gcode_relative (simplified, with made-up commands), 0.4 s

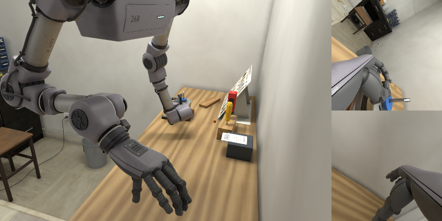R 323 -291 287, 35 -8 -93, 93 13 34, 96, tips 15 -12 123, 26 105 124, 5 106 125, -16 106 122, -40 102 103. L -143 578 124, -24 97 8, 91 19 37, 0, tips 15 -39 108, 21 -50 110, 5 -44 67, -12 -41 59, -27 -39 54. Base. Camera 532 -610 658, -49 77 -41, 84 54 3

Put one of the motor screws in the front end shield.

T2 G91 G1 X1.0 Y2.0 Z-5.8 A0.1 B-2.8 C0.0 S0.0
